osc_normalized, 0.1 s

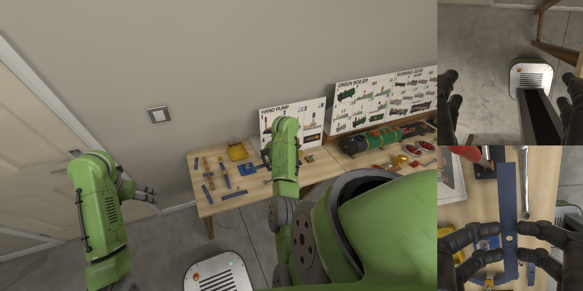R 435 -387 119, -1 -1 -100, -100 3 1, 14, tips 18 -16 130, 18 14 131, -18 15 130, -18 -16 131. L 402 221 179, 0 0 -100, 0 -100 0, 126, tips 18 74 147, 18 -74 147, -18 -74 147, -18 74 147. Base. Camera 105 -24 775, 61 -19 -77, -30 -95 0

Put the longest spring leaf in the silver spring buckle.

[0.100, 0.106, -0.045, 0.002, 0.005, 0.010, 1.00, 0.000, 0.000, 0.000, 0.000, 0.000, 0.000, 0.000, 0.000, 0.000, 0.000, 0.000, 0.000, 0.000, 0.000, 0.000, 0.000, 0.000, 0.000, -1.00, 0.000, 0.000, 0.000, 0.000, 0.000, 0.000, 0.000, 0.000, 0.000, 0.000, 0.000, 0.000, 0.000, 0.000, 0.000]
